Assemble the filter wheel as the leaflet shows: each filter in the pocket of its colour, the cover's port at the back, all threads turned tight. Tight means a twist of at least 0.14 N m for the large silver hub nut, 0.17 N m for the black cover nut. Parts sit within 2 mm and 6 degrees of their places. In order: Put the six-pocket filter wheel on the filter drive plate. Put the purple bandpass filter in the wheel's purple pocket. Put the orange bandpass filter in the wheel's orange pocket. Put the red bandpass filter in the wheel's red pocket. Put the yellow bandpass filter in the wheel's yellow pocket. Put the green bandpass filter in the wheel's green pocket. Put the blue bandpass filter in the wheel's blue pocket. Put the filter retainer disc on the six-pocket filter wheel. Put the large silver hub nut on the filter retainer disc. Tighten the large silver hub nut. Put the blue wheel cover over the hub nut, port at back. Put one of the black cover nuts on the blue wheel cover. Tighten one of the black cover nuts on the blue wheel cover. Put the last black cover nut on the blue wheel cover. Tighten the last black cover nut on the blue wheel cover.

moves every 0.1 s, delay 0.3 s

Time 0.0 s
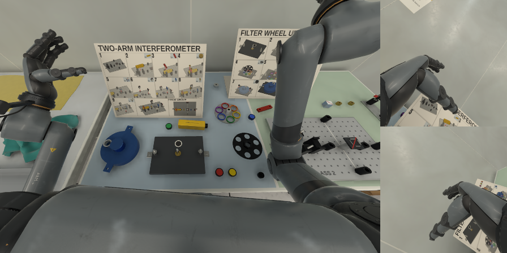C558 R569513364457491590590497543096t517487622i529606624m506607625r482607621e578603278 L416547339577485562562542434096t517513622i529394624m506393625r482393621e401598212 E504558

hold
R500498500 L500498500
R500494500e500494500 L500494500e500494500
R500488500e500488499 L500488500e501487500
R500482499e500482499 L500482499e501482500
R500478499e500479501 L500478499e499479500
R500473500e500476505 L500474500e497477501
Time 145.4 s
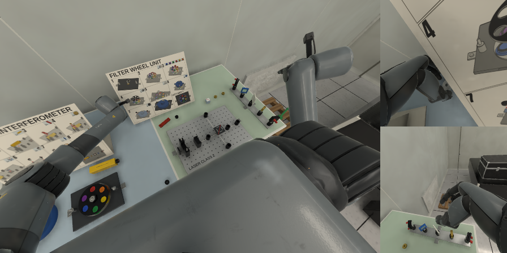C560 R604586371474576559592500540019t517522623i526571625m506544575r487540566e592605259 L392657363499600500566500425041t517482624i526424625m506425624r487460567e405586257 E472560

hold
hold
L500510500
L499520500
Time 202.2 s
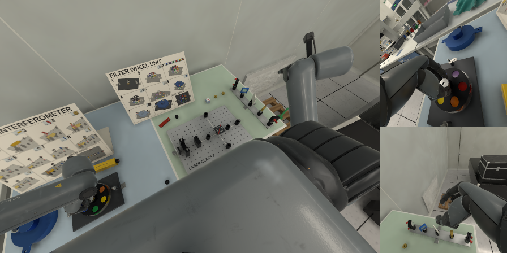C560 R604586371474576559592500540019t517522623i526571625m506544575r487540566e592605260 L395651249500600500554500584023t517474624i525435625m506433625r486457556e376547213 E472560

L500500500500494500500t500505500i501493500m500495500r500501502
L499500499501475500500r500501505
L499500499501455500500t500502500i500496500r500503506
L499499500500446500500r500502506
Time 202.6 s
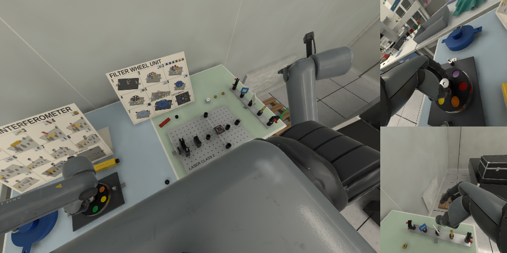C560 R604586371474576559592500540019t517522623i526571625m506544575r487540566e592605260 L396651249500600500551500586029t517477624i525432625m506430625r486457557e375547213 E472560

L499499500500445499500r500501505e500493494
L499499499500445499500r500500504
L500500499500444499500
L500500499500444499500
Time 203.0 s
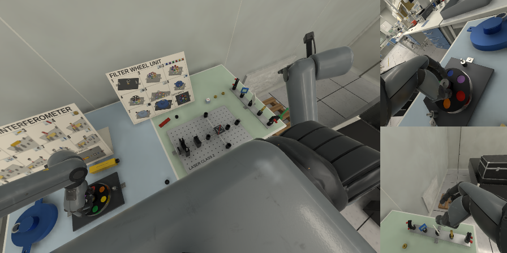C560 R604586371474576559592500540019t517522623i526571625m506544575r487540566e592605259 L395652248500600500479500598035t517479624i526428625m506428625r487460564e376545211 E472560

L499499499501444500500
L499499499501444500500e506483474
L500500500501449499500
L499499501501468499500
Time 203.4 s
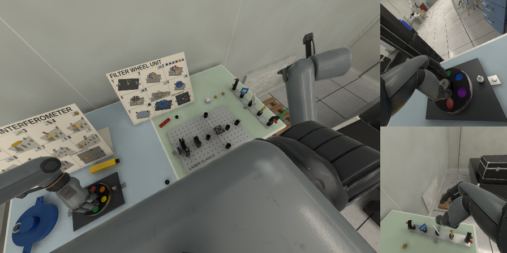C560 R604587371474576559592500540019t517522623i526571625m506544575r487540566e592605259 L396652248499600500413500550035t517479624i526428625m506428625r487460566e377542202 E472560

L499499500
L499500500500498500500
hold
hold
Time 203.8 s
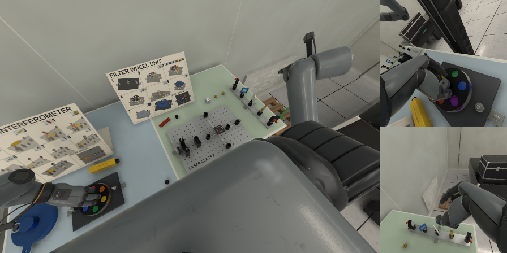C560 R604586371474576559592500540019t517522623i526571625m506544575r487540566e592605260 L396651248500600500400500503034t517479624i526428625m506428625r487460566e379537196 E472560

L500500499500502500500t499497500i500504500m500503500
L501500499500503500500t499495500i499506500m500505500
L501500500500503500500t500495500i499506500m500505500
L500500500500503500500t500495500i500505500m500505500
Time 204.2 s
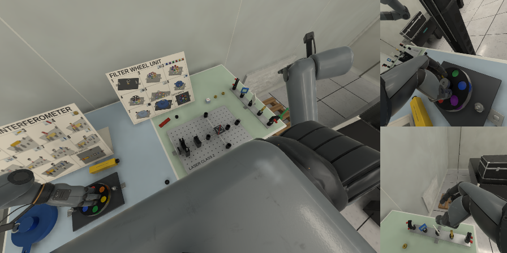C560 R604586371474576559592500540019t517522623i526571625m506544575r487540566e592605260 L396651248500600500400500503033t517478624i526428625m506428625r487460566e379537196 E472560

L499500500500504500500t500497499i500502499m500502499
L500500500500504500500t501490497i500505498m500504498r500500498
L500500500500503500500t502483495i499508498m500508497r500500497
L500499500500507500500t502481494i499509497m500509496
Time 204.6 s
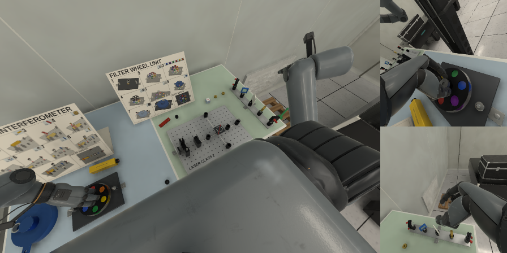C560 R604586371474576559592500540019t517522623i526571625m506544575r487540566e592605259 L396651248500600500400500509023t517473624i525435625m506433625r487460566e378537197 E472560

L500499500500524500500t501484495i499508498m500508497r500500497
L500499501500541500500t500488497i500506498m500506498r500500497
L500499501499550501500e495509524
L501499501499552501500t501486496i500506498m500507497r500500497
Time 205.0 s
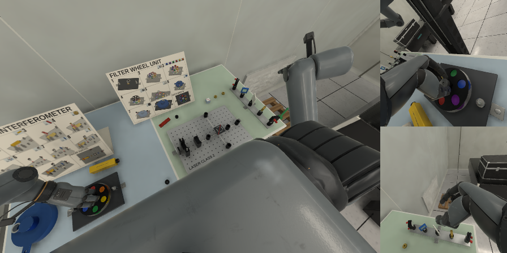C560 R604586371474576559592500540019t517522623i526571625m506544575r487540566e593605260 L396652248500600500404500526020t517471623i525436624m506434624r487460563e378539199 E472560

L501499501500552500500t501484495i499507498
L501499500500552500500t501483495i499508498m500509497r500499497
L501499500500552501500
L502500500499551501500e499504512
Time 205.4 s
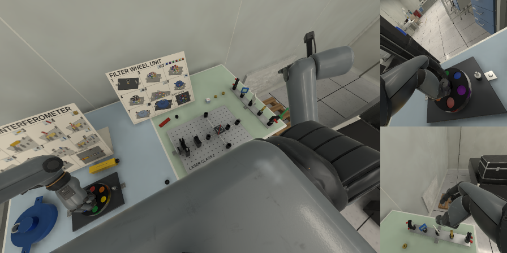C560 R604586371474577559592500540019t517522623i526571625m506544575r487540566e593605259 L395651248500600500449500586020t517472623i525436624m506434624r487460560e376543208 E472560

L502500500499552501500t501484495m500508497r500499499
L502499499500549501500t501485496i500507498m500507498
L502499499500530500500t500486496i500506498r500499499
Lr500499499
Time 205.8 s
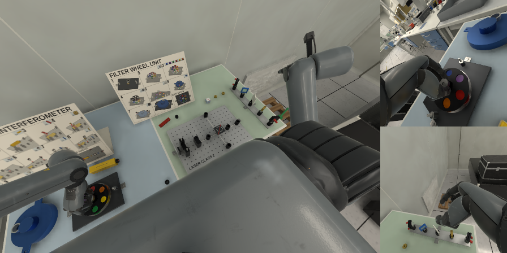C560 R604586371474576559592500540019t517522623i526571625m506544575r487540566e592605259 L395652249500600500524500597020t517472623i525437624m506434624r487459558e375546213 E472560

Lt500487497m500506498
Li500506499
L501500498500500500500t500491498i500504499m500504498
L501500498500502500500t500497499i500501499m500502499
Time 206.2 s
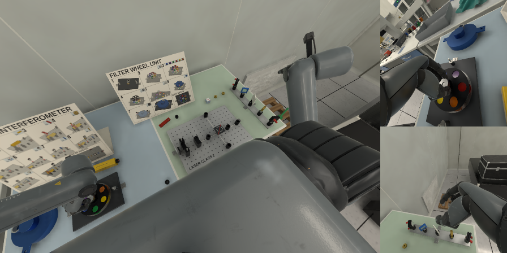C560 R604586371474576559592500540019t517522623i526571625m506544575r487540566e593605259 L395652249500600500549500587020t517472623i525436624m506434624r486457556e376547213 E472560

L501500498500503500500t500501500i500499500m500499500
Lt500501500i500499500m500499500
Lt499501500i500498500m500498500
L501500499500498500500t499502500i500498500m500497500
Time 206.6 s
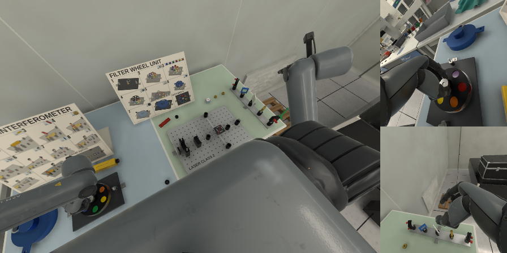C560 R604586371474576559592500540019t517522623i526571625m506544575r487540566e593605259 L395652249500600500551500586022t518473623i525435624m506434624r486457556e376547213 E472560

L500500499500493500500t499504500i500495500m500495500r500501502
L499500499500475500500t499504499i500495500r500501505
L499500499500456500500t499503500r500503506
L500500500500446500500t500501500i500498500r500502506
